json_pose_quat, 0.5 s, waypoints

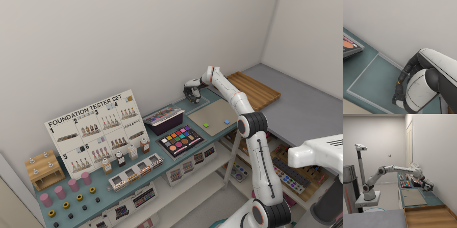R 814 -230 19, 0 0 -100, 100 1 0, 0, tips 24 50 154, 26 80 156, 9 61 100, -14 57 89, -30 56 80. Base. Camera -41 582 930, 60 -46 -66, -60 -80 0
{"arm": {"position": [0.814, -0.230, 0.019], "rotation": [0.002, -0.705, -0.709, 0.000], "gripper": 0.000, "thumb": [0.024, 0.050, 0.154], "index": [0.026, 0.080, 0.156], "middle": [0.009, 0.061, 0.100], "ring": [-0.014, 0.057, 0.089], "little": [-0.030, 0.056, 0.080]}, "base": [0.000, 0.000, 0.000]}

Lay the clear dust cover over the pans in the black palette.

{"arm": {"position": [0.718, -0.229, 0.060], "rotation": [-0.002, -0.706, -0.709, -0.001], "thumb": [0.025, 0.062, 0.149], "index": [0.028, 0.069, 0.151], "middle": [0.009, 0.061, 0.093], "ring": [-0.014, 0.058, 0.083], "little": [-0.030, 0.058, 0.075]}}
